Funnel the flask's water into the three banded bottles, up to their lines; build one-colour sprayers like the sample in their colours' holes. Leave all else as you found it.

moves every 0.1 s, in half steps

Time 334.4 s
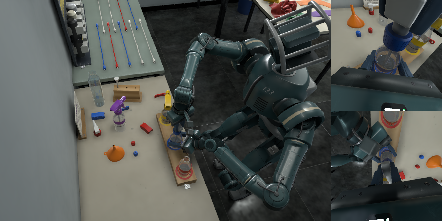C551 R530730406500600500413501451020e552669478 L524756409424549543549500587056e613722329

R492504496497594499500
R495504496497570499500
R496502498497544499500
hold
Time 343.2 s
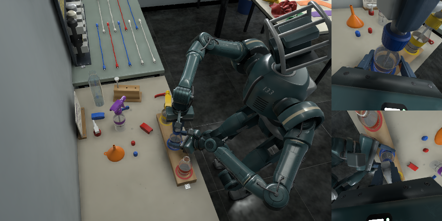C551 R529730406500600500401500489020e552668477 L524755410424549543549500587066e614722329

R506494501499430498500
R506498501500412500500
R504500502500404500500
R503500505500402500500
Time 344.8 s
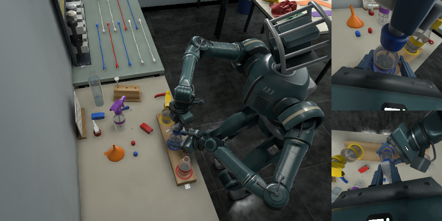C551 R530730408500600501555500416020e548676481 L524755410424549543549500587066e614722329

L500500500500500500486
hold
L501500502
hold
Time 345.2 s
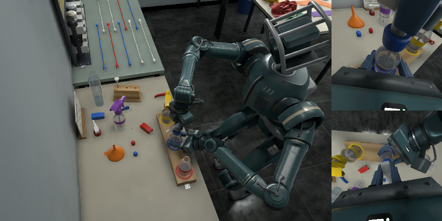C551 R530730408501600501555501416020e548676481 L524755409424549543549500587057e614722329

R499502498
L502500503500502500493
R499502498498504501500e503492501 L502500503500502500504
R499504498498526501500
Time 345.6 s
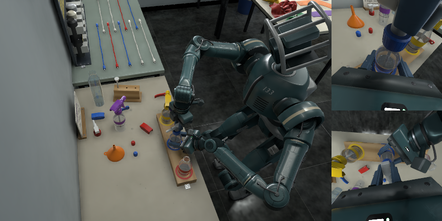C551 R530730408501600501552500415020e548675481 L524755409424549543549500587056e614722329

R499504496498550501500 L502500503
R498504494498574501500
R500504493498592501500
R498504494498598501500
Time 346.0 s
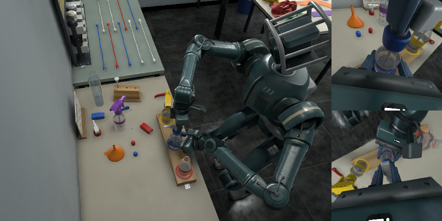C551 R531730407501600501498501400020e549673480 L524755409424549543549500587056e613722329

R498504494498590501500
R497502495500568500500
R498502497500544500500
R499502498500522500500
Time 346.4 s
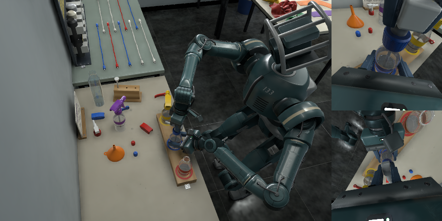C551 R530730407501600501457501410020e550672479 L524755409424549543550500587056e613722329

hold
hold
hold
hold
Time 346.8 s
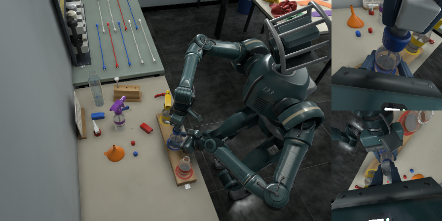C551 R530730407501600501456501410020e550672479 L524755409424549543549500587056e613722329

hold
hold
hold
hold
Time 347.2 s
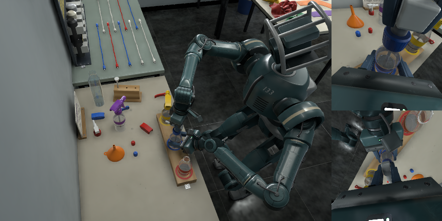C551 R531730407501600501456501410020e550672479 L524755409424549543549500587056e613722329

hold
hold
hold
hold
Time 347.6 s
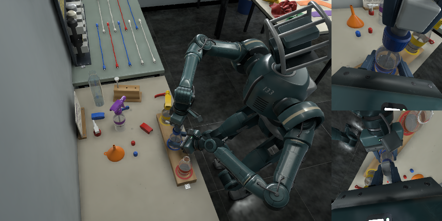C551 R531730407501600501456501410020e550672479 L524755409424549543549500587056e613722329

hold
R499502498
hold
hold
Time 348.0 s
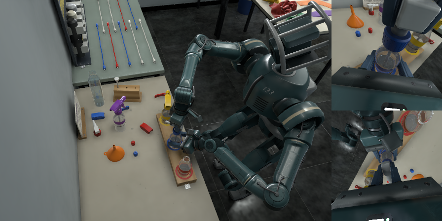C551 R531730407501600501456501410020e550672479 L524755409424549543549500587056e614722329

hold
hold
hold
hold
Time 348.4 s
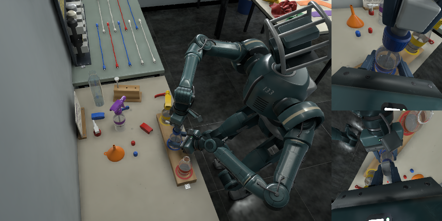C551 R531730407501600501456501410020e550672479 L524755409424549543549500587056e614722329

hold
hold
hold
hold
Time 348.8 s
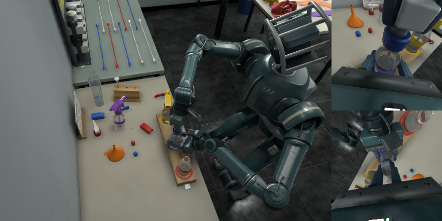C551 R531730407501600501456501410020e550672479 L524755409424549543549500587056e614722329

hold
hold
hold
hold
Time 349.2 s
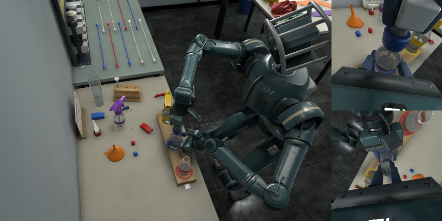C551 R531730407501600501456501410020e550672479 L524755409424549543549500587056e614722329

hold
hold
hold
hold
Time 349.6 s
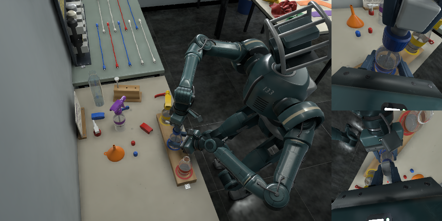C551 R531730407501600501456501410020e550672479 L524755409424549543549500587056e614722329

hold
hold
hold
hold
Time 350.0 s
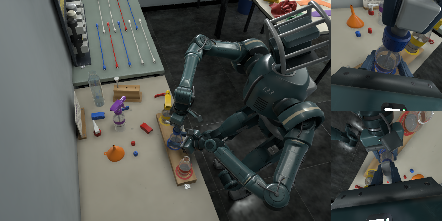C551 R531730407501600501456501410020e550672479 L524755409424549543549499587056e614722329

hold
hold
hold
hold
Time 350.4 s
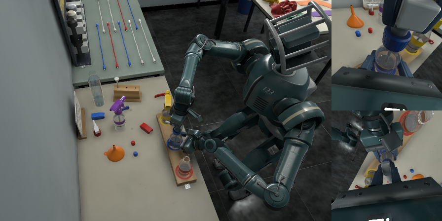C551 R531730407501600501456501410020e550672479 L524755409424549543549499587056e614722329

hold
hold
hold
hold
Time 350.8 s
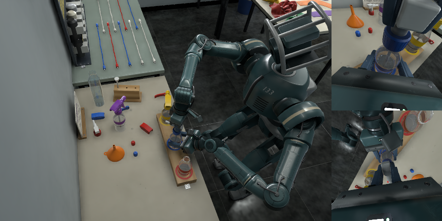C551 R531730407501600501456501410020e550672479 L524755409424549543549499587056e614722329

hold
hold
hold
hold
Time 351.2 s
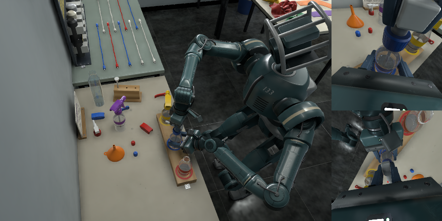C551 R531730407501600501456501410020e550672479 L524755409424549543549499587056e614722329

hold
R499502498498516501500
R498502497498538501500
R495502496498566501500
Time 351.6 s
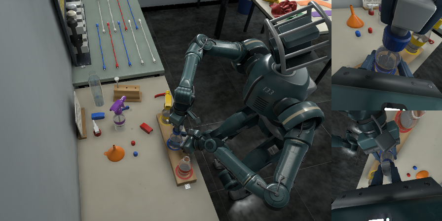C551 R530730406501600501440501420020e550671479 L524755409424549543550500587056e614722329

R495502496497586499500
R495502496497598499500
R495500496498596501500
R495500496498576501500
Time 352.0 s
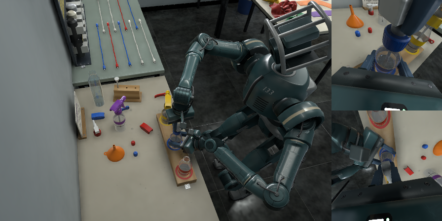C551 R529731406501600501403501476020e552669478 L524756409424549543550500587056e613722329

R498500497497550499500
R498500497496528501500
hold
hold
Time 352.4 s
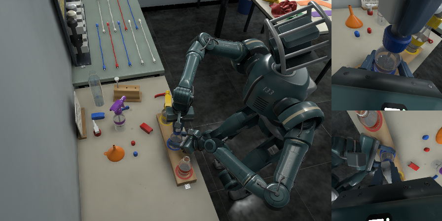C551 R529730406501600500400501491020e552668477 L524755410425549545551500586057e613721329

hold
hold
hold
hold
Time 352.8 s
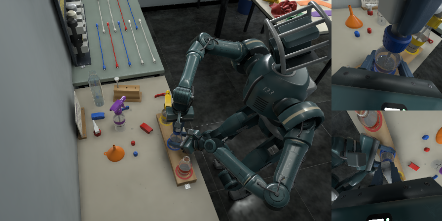C551 R529730406501600500400501491020e552668477 L524755410425549545551500586057e613721329

hold
hold
hold
hold
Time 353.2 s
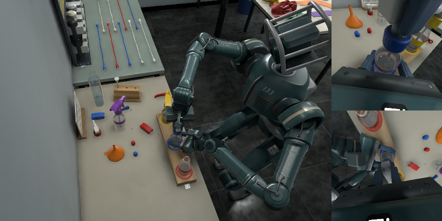C551 R529730406501600500400501491020e552668477 L524755410425549545551500586057e614721329

L500500500500496500510
L500500500500496500507
hold
hold
